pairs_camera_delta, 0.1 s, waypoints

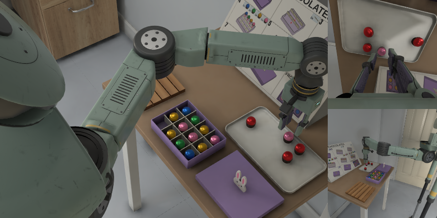R 340 43 1253, 0 65 76, -71 -54 46, 31. Base. Camera 1054, 0 -64 -76

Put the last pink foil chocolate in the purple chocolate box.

position x=+2 y=+5 z=+8 rotation rx=+0.3 ry=+0.4 rz=-0.3 | base forward=-1 left=+0 turn_left=+0.0
